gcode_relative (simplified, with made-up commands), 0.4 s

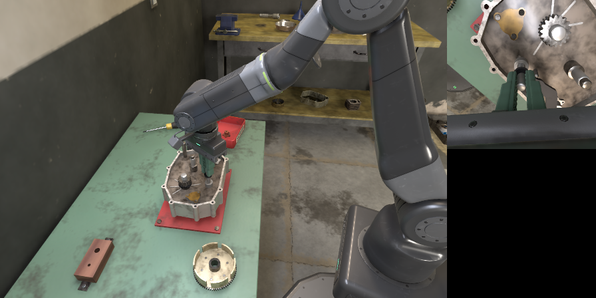R 563 5 147, -1 0 -100, 95 -31 -1, 10. Camera 278 477 676, 34 -69 -64, -90 -43 -1

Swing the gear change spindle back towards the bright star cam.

G91 G1 X-0.5 Y0.4 Z-16.8 A0.0 B0.0 C3.5 S0.0
